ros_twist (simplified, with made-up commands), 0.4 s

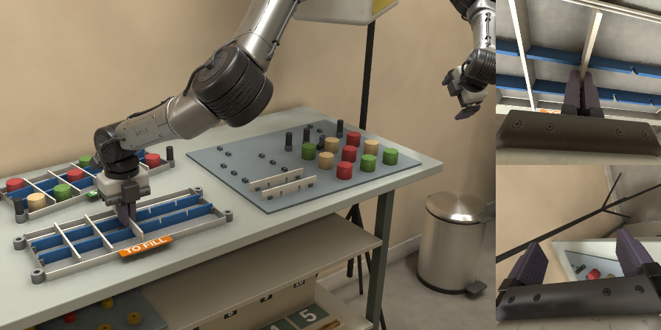R -250 -231 159, 37 -62 -69, -49 50 -71, 94. L 301 508 39, 0 0 -100, -52 -85 0, 3. Base. Camera -386 1356 644, 39 -82 -42, -90 -43 0

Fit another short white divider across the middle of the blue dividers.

right_twist: {linear: {x: 0.000, y: 0.000, z: 0.000}, angular: {x: 0.00, y: 0.00, z: 0.00}}
right_gripper: {position: 0.094}
left_twist: {linear: {x: -0.001, y: 0.000, z: -0.023}, angular: {x: 0.00, y: 0.00, z: 0.00}}
left_gripper: {position: 0.000}
cmd_vel: {linear: {x: 0.000, y: 0.000}, angular: {z: 0.000}}
